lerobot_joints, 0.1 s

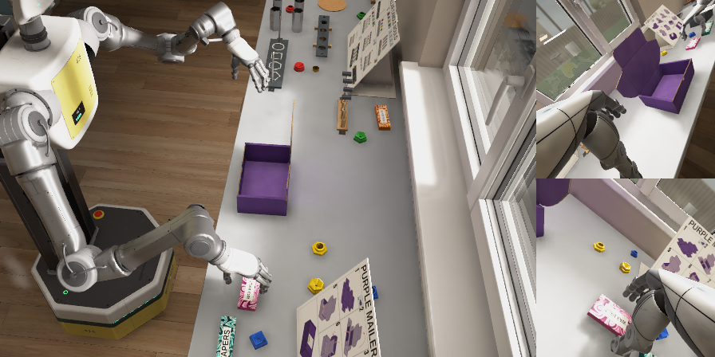R joints 23 37 -8 103 31 -81 20, 669 -399 843, 0 0 -100, 100 1 0, 75, tips 11 5 134, 25 97 135, 6 97 136, -11 97 131. L joints 26 44 -5 130 55 -93 16, 579 282 984, 8 -4 -100, -86 50 -9, 104, tips 9 10 133, 25 -112 135, 6 -113 135, -12 -113 131. Torso joints 691. Base. Camera 784 -1111 2056, -6 67 -74, 99 11 2
{"right_j1.pos": 22.7, "right_j2.pos": 36.8, "right_j3.pos": -7.7, "right_j4.pos": 102.7, "right_j5.pos": 30.6, "right_j6.pos": -81.2, "right_j7.pos": 19.7, "right_grip.pos": 73, "right_thumb_x.pos": 11.2, "right_thumb_y.pos": 5.5, "right_thumb_z.pos": 133.5, "right_index_x.pos": 24.7, "right_index_y.pos": 96.8, "right_index_z.pos": 135.4, "right_middle_x.pos": 6.4, "right_middle_y.pos": 97.2, "right_middle_z.pos": 135.7, "right_ring_x.pos": -11.2, "right_ring_y.pos": 97.2, "right_ring_z.pos": 131.2, "left_j1.pos": 25.5, "left_j2.pos": 44.0, "left_j3.pos": -4.6, "left_j4.pos": 130.4, "left_j5.pos": 55.1, "left_j6.pos": -93.0, "left_j7.pos": 15.8, "left_grip.pos": 100, "left_thumb_x.pos": 8.8, "left_thumb_y.pos": 9.9, "left_thumb_z.pos": 133.1, "left_index_x.pos": 24.6, "left_index_y.pos": -112.2, "left_index_z.pos": 134.9, "left_middle_x.pos": 6.3, "left_middle_y.pos": -112.8, "left_middle_z.pos": 135.5, "left_ring_x.pos": -11.6, "left_ring_y.pos": -113.2, "left_ring_z.pos": 131.4, "t1.pos": 691.4, "forward.pos": 0.0, "left.pos": 0.0, "turn_left.pos": 0.0}

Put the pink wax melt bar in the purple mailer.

{"right_j1.pos": 22.7, "right_j2.pos": 36.7, "right_j3.pos": -7.8, "right_j4.pos": 102.6, "right_j5.pos": 30.5, "right_j6.pos": -81.1, "right_j7.pos": 19.6, "right_grip.pos": 73, "right_thumb_x.pos": 11.3, "right_thumb_y.pos": 6.5, "right_thumb_z.pos": 133.5, "right_index_x.pos": 24.7, "right_index_y.pos": 96.0, "right_index_z.pos": 135.9, "right_middle_x.pos": 6.5, "right_middle_y.pos": 96.3, "right_middle_z.pos": 135.6, "right_ring_x.pos": -11.2, "right_ring_y.pos": 97.0, "right_ring_z.pos": 131.2, "left_j1.pos": 25.5, "left_j2.pos": 44.0, "left_j3.pos": -4.6, "left_j4.pos": 130.4, "left_j5.pos": 55.1, "left_j6.pos": -93.0, "left_j7.pos": 15.8, "left_grip.pos": 100, "left_thumb_x.pos": 8.7, "left_thumb_y.pos": 9.3, "left_thumb_z.pos": 133.6, "left_index_x.pos": 24.7, "left_index_y.pos": -111.8, "left_index_z.pos": 135.3, "left_middle_x.pos": 6.2, "left_middle_y.pos": -113.1, "left_middle_z.pos": 135.2, "left_ring_x.pos": -11.3, "left_ring_y.pos": -113.4, "left_ring_z.pos": 131.1, "t1.pos": 691.4, "forward.pos": 0.0, "left.pos": 0.0, "turn_left.pos": 0.0}
